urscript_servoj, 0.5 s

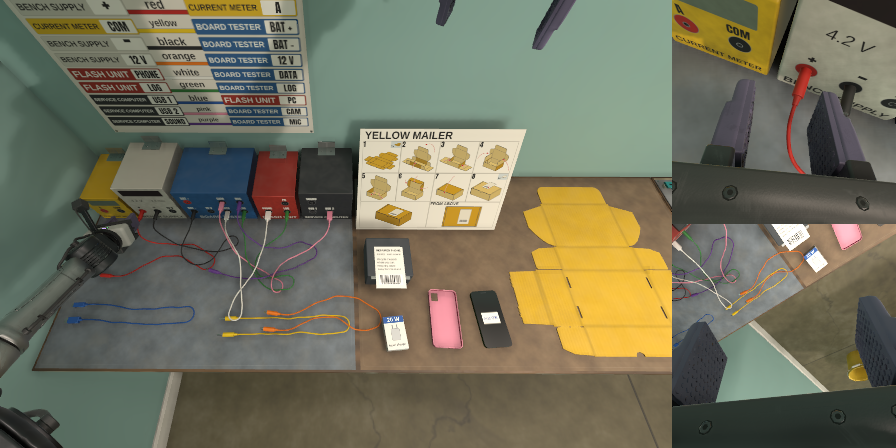R joints 126 -8 -125 38 -39 97 -142, 613 25 643, 0 0 -100, 0 -100 0, 94. L joints -28 50 14 79 0 -19 -114, 336 734 87, 66 52 -54, 62 -79 0, 40. Torso joints 492. Base. Camera 219 28 823, 43 21 -88, 43 -90 0
servoj([2.1913, -0.1409, -2.1767, 0.6591, -0.6774, 1.7009, -2.4794]) # right
rq_move(0) # right
servoj([-0.4925, 0.8650, 0.2460, 1.3799, 0.0008, -0.3335, -1.9982]) # left
rq_move(146) # left
set_torso([0.492])
set_base([0.000, 0.000, 0.0000])

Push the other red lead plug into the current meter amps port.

servoj([-0.4508, 0.6535, 0.4106, 1.5101, -0.1918, -0.7046, -1.9172]) # left
set_base([0.000, 0.000, -0.0004])
